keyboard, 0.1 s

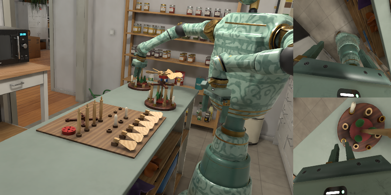R -36 396 1750, -16 98 14, 71 1 71, 20. L 308 344 937, 1 100 0, -39 0 92, 110. Base. Camera 504, 3 30 95, 100 -10 0

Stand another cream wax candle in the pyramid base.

R> a1 r11 s18 q2
